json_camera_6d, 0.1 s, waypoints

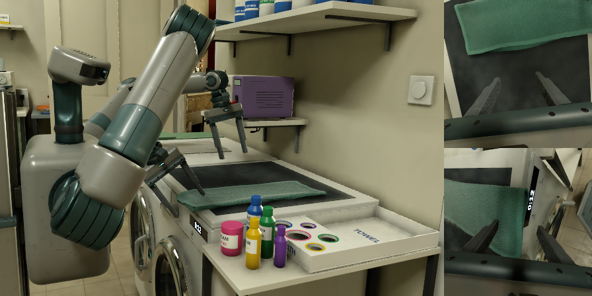R -101 160 1185, 50 78 38, -77 60 -22, 90. L 40 16 1412, 24 97 8, -91 25 -34, 80. Base. Camera 452, 3 -98 -19
{"right": {"position": [-0.101, 0.160, 1.185], "rotation": [0.395, 0.182, -0.900, -0.772, 0.597, -0.218], "gripper": 0.090}, "left": {"position": [0.040, 0.016, 1.412], "rotation": [0.354, -0.008, -0.935, -0.905, 0.248, -0.345], "gripper": 0.080}, "base": [0.000, 0.000, 0.000]}

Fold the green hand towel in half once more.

{"right": {"position": [-0.070, 0.152, 1.196], "rotation": [0.395, 0.175, -0.902, -0.772, 0.595, -0.223], "gripper": 0.090}, "left": {"position": [0.040, 0.016, 1.410], "rotation": [0.354, -0.008, -0.935, -0.905, 0.249, -0.345], "gripper": 0.080}, "base": [0.000, 0.000, 0.000]}
